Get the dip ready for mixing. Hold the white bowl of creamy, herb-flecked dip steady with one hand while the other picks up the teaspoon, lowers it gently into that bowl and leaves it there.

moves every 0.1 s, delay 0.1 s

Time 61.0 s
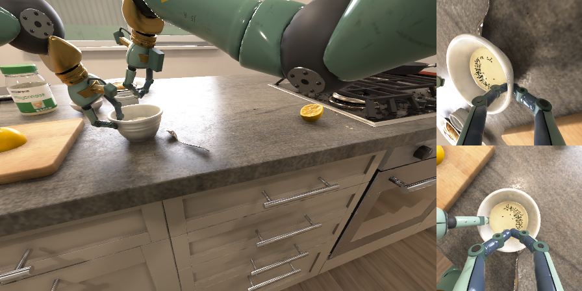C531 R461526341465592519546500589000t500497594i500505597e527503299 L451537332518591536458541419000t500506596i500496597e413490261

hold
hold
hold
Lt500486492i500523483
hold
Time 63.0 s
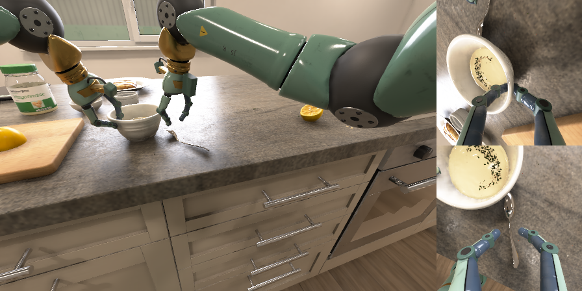C531 R479536335480597517566500575021t500484596i500516597e540511296 L451537332518591536458541419000t500506596i500497596e413490261

hold
hold
hold
hold
hold
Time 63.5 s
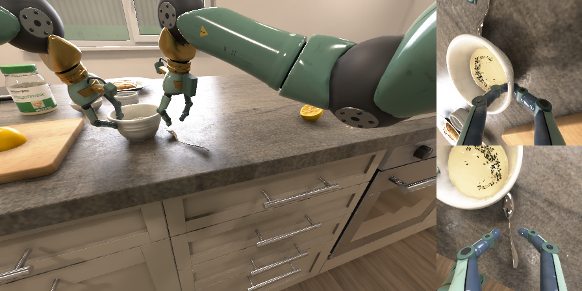C531 R479537335480597517566500575021t500484596i500516597e540511296 L451537332518591536458541419000t500506596i500497596e413490261

hold
Rt500499501i500501500
Rt500491503i500509502
Rt500479502i500522502
Rt500472500i500529500
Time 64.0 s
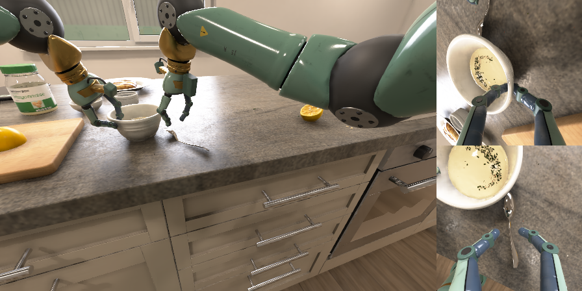C531 R479537335480597517566500575026t500481598i500518598e540511296 L451537332518591536458541419000t500506596i500497596e413490261

Rt500476497i500525497
hold
hold
hold
Ri500501500
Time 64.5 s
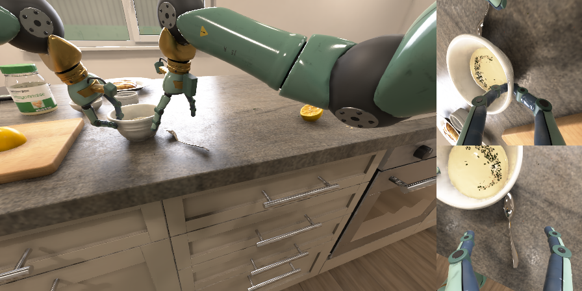C531 R479537335480597517566500575083t500451597i500548597e540511296 L451537332518591536458541419000t500506596i500497596e413490261

hold
Rt500506500i500491500
R500501499t500513496i500488496
R501502499500500499500t500512495i500489495
R501503498t500510492i500487489
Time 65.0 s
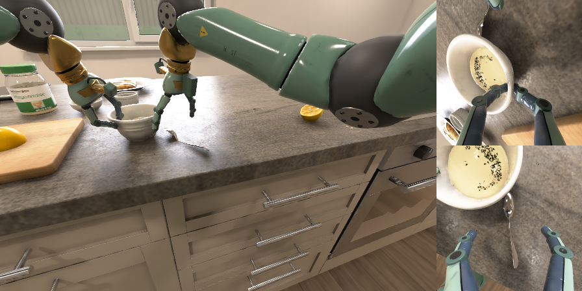C531 R479537335480597517566500575073t500457596i500541597e540511296 L451537332518591536458541419000t500506596i500497596e413490261

R501504498499501499500t500513491i500489491
R501505499t500511493i500490493
R501505499499501499500t500508496i500491497
R501505498t500509499i500491499
R501505498499500499500t500511499i500496499
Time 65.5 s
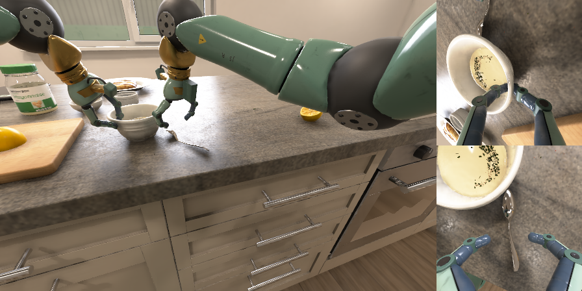C531 R479540335482597516567500574038t500475585i500524585e539512295 L451537332518591536458541419000t500506596i500497596e413490261

R501505499499501499500t500511498i500497498
R501504499499501499500t500502500i500495500
R501504498
R501505498499500499500t500498501i500496501
R501505499499501499500t500502500i500497500
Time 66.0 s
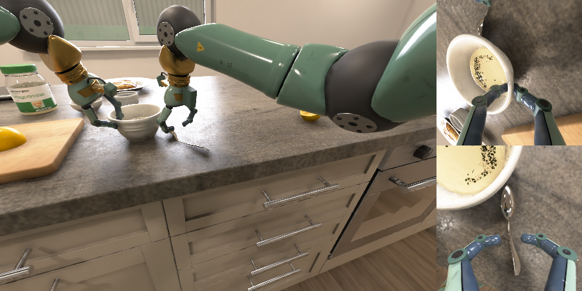C531 R479542335484598514568500574021t500484584i500516585e539512295 L451537332518591536458541419000t500506596i500497596e413490261

R501504499499501499500t500501499i500496499
R502505499499501499500i500499500
R502505499t500501499i500498499
R501503498500500499500t500501500i500501500
R501502498t500501501
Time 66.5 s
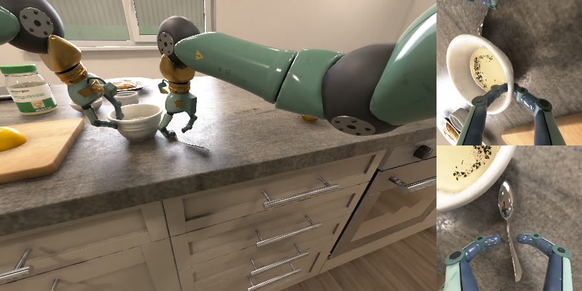C531 R480546335486598512569500573016t500485584i500513584e538513295 L451537332518591536458541419000t500506596i500497596e413490261

hold
hold
hold
hold
hold
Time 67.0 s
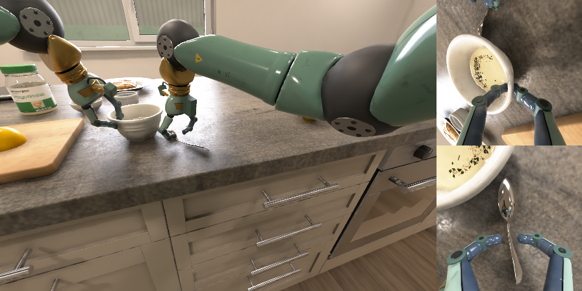C531 R480546335487598512568500573016t500486585i500514584e538513294 L451537332518591536458541419000t500506596i500497596e413490261

hold
R500499499500501500500
R500503500499501499500
R499506500
R499507500
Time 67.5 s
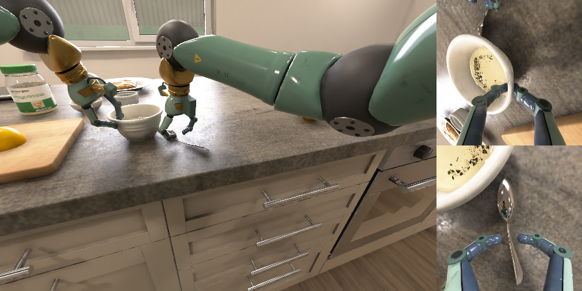C531 R480547335488599512569500572016t500486585i500514584e537513294 L451537332518591536458541419000t500506596i500497596e413490261

R499507500
R500505500
R500503500
hold
Ri500500501
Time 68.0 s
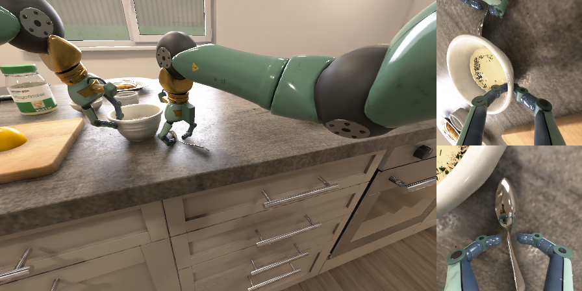C531 R479550335488599512569500572016t500487584i500513584e536513294 L451537332518591536458541419000t500506596i500497596e413490261

hold
Rt500504501i500496501
hold
R501502499i500496501
Rt500503501i500496501
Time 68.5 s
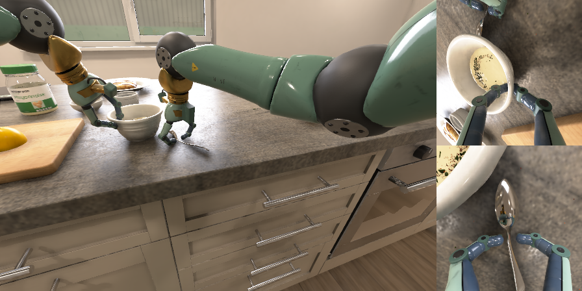C531 R479550336488599512569500572011t500489584i500511584e536513294 L451537332518591536458541419000t500506596i500497596e413490261

Ri500496501
Rt500502501i500496501
Rt500503501i500496501
Ri500496501
Rt500503501i500496501
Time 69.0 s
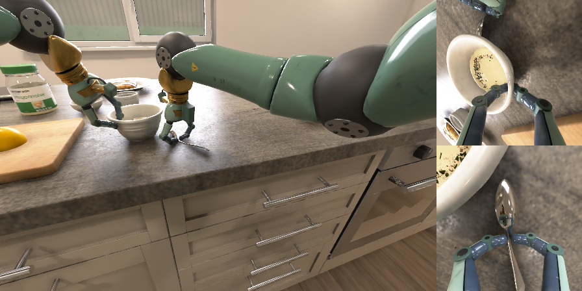C531 R479550336488599512569500572003t500493584i500507584e536513294 L451537332518591536458541419000t500506596i500497596e413490261

Rt500499500i500499500 Lt500485492i500522485
Rt500501498i500495497
hold
Rt500502499
hold
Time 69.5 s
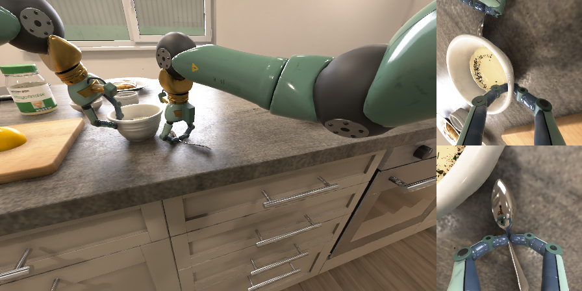C531 R479550336488599512569500572001t500494583i500506583e536513294 L451537332518591536458541419000t500506596i500497596e413490261

hold
hold
hold
hold
hold
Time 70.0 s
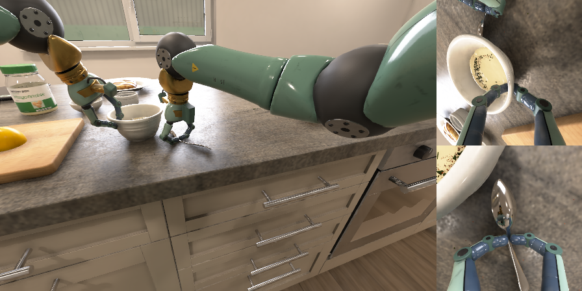C531 R479550336488599512569500572001t500494583i500506583e536513294 L451537332518591536458541419000t500506596i500497596e413490261

hold
R501499498
R501496498
R501493499
R502490499t500501500i500497499
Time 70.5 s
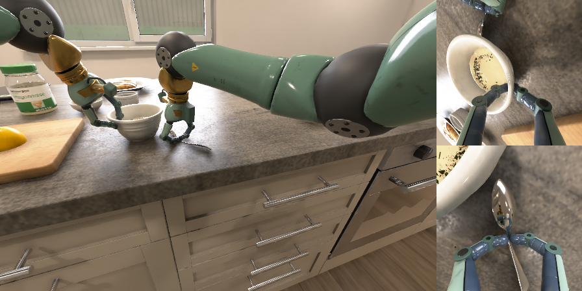C531 R479550335488599512569500572001t500494583i500506584e536513294 L451537332518591536458541419000t500506596i500497596e413490261

R504489499t500500501
R505489499
R506490500t500501501i500497498
R507490500t500501500
R507490499
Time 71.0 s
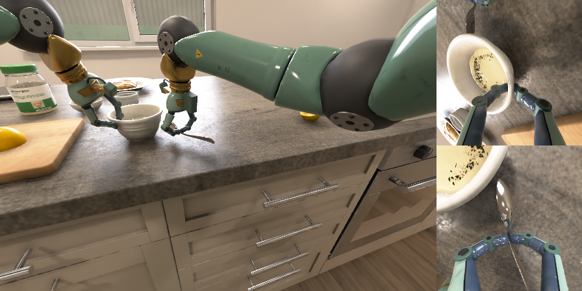C531 R481545336488599512569500572000t500494584i500505585e538512295 L451537332518591536458541419000t500506596i500497596e413490261

R507491499
R505494499
R502497499
hold
Ri500496497
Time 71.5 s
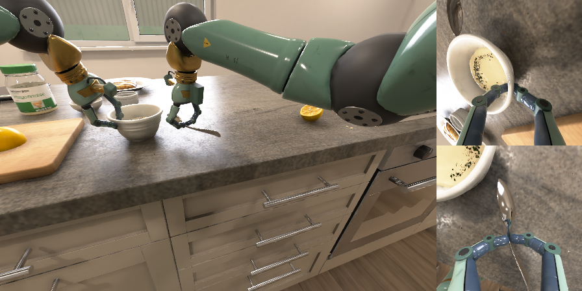C531 R483541336488599512569500572000t500494583i500505585e540511296 L451537332518591536458541419000t500506596i500497596e413490261

hold
hold
hold
R500500499
hold
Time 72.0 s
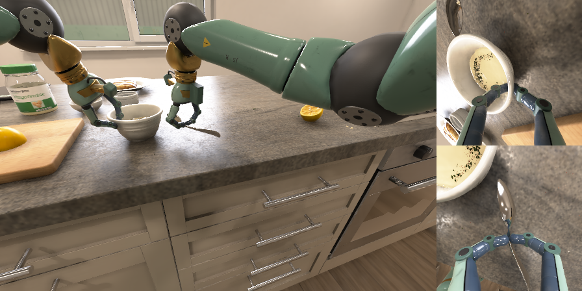C531 R483541336488599512569500572000t500494583i500505585e540511296 L451537332518591536458541419000t500506596i500497596e413490261

hold
hold
hold
hold
hold
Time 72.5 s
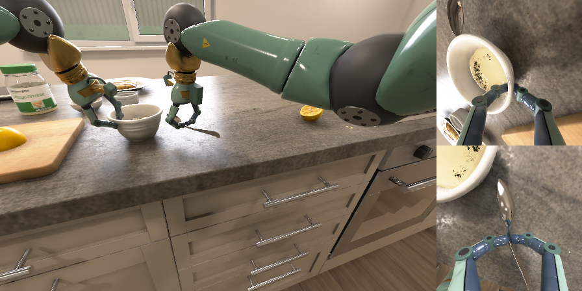C531 R483542336488599512569500572000t500494583i500505585e540511296 L451537332518591536458541419000t500506596i500497596e413490261

hold
hold
hold
Lt500484491
hold
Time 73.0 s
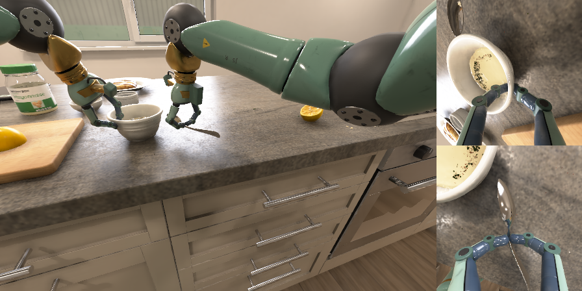C531 R483542336488599512569500572000t500494583i500505585e540511296 L451537332518591536458541419000t500506596i500497596e413490261

hold
hold
hold
hold
hold
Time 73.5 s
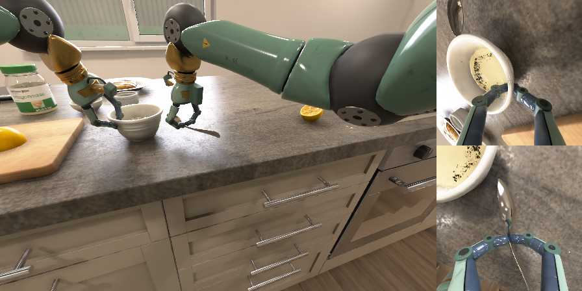C531 R483542336488599512569500572000t500494583i500505585e540511296 L451537332518591536458541419000t500506596i500497596e413490261

hold
hold
hold
hold
hold
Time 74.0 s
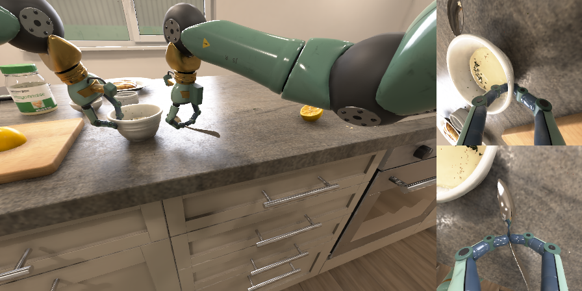C531 R483542336488599512569500572000t500494583i500505585e540511296 L451537332518591536458541419000t500506596i500497596e413490261

hold
hold
hold
hold
hold
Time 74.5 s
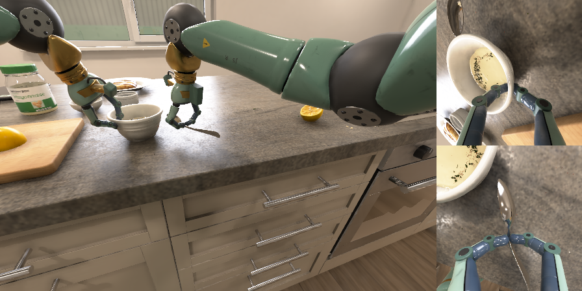C531 R483542336488599512569500572000t500494583i500505585e540511296 L451537332518591536458541419000t500506596i500497596e413490261

hold
hold
hold
hold
hold
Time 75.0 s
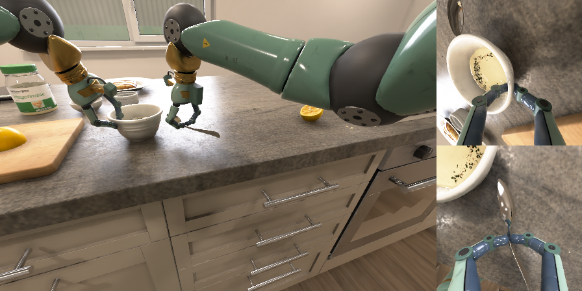C531 R483542336488599512569500572000t500494583i500505585e540511296 L451537332518591536458541419000t500506596i500497596e413490261

hold
hold
hold
hold
hold
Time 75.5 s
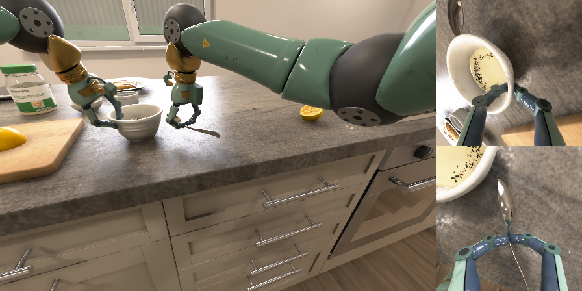C531 R483542336488599512569500572000t500494583i500505585e540511296 L451537332518591536458541419000t500506596i500497596e413490261

hold
hold
hold
hold
hold
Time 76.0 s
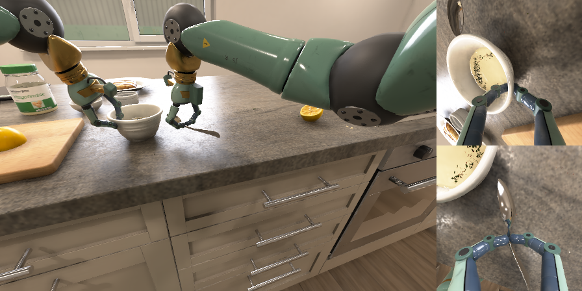C531 R483542336488599512569500572000t500494583i500505585e540511296 L451537332518591536458541419000t500506596i500497596e413490261

hold
R501495499500498500500e496500500
R501490499501495499500
R501486499501492497500
R500482500501489496500
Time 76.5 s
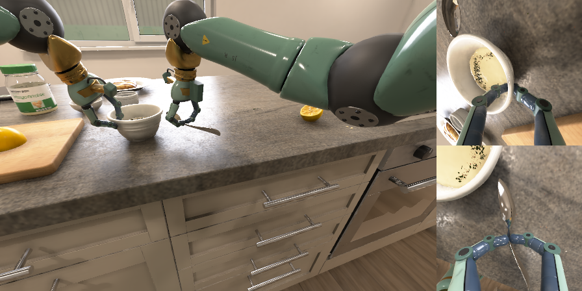C531 R483540336488599512567499575000t500494583i500505585e540511296 L451537332518591536458541419000t500506596i500497596e413490261

R496479502502486496500
R492476503503484495500
R487478505502483495500
R482483507502483495500
R478490508502483495500
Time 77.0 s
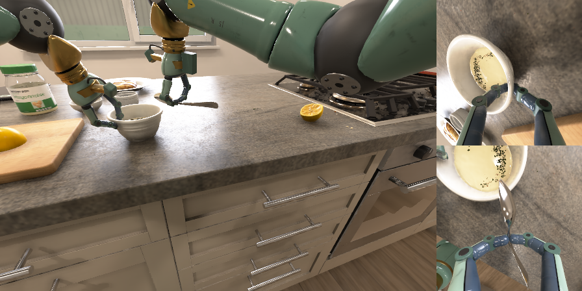C531 R479529338493599512544492589000t500494583i500505585e535503301 L451537332518591536458541419000t500506596i500497596e413490261

R476495508502483495500
R476501507503483495500
R477506507503483495500
R482508506502485495500
R486508504502488496500
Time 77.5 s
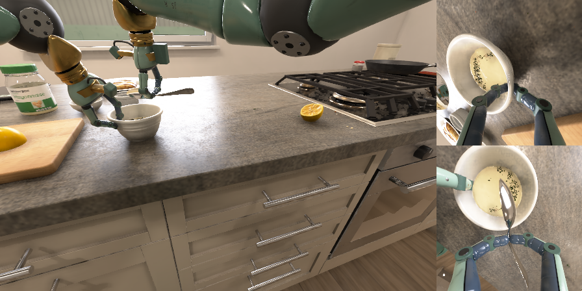C531 R467528343499599515512485598000t500494583i500505585e520494301 L451537332518591536458541419000t500506596i500497596e413490261

R491507503502491498500
R495506501501494499500
R499503499501497499500
hold
hold
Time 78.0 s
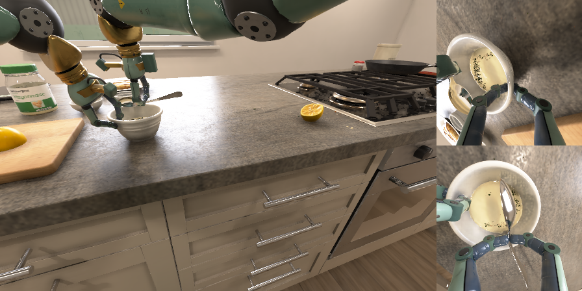C531 R461532345501598518496482598000t500494583i500505584e512491299 L451537332518591536458541419000t500506596i500496596e413490260

hold
hold
hold
hold
hold
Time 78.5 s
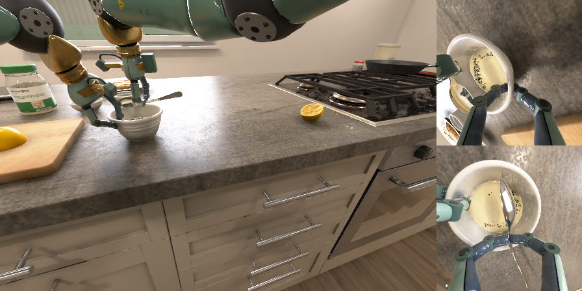C531 R461532345501598518496482598000t500494583i500505584e512491299 L451537332518591536458541419000t500506596i500496596e413490260

hold
hold
hold
hold
hold
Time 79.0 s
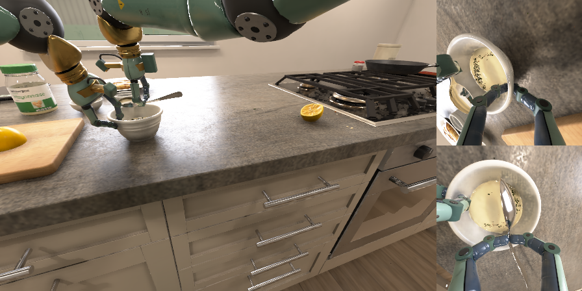C531 R461532345501598518496482598000t500494583i500505584e512491299 L451537332518591536458541419000t500506596i500496596e413490260

hold
R503503498499500500500
R503507498499499500500 Lt500484490i500521486
R502508497
R502508497
